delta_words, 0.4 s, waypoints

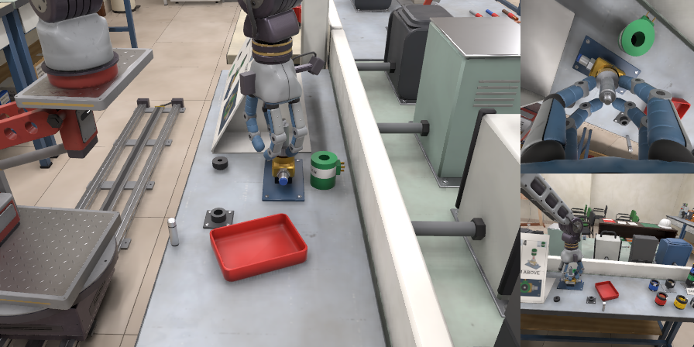R 13 388 683, 1 100 0, 50 -1 -87, 29, tips 19 -22 147, 18 23 147, -18 15 144, -18 -15 144. Base. Camera 463, -1 54 84, 100 2 0

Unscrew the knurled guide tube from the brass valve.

R right 13 near 8 tipnear 1 ccw 50 close 15t500513496i500482494m500492497r500508497 B500500500
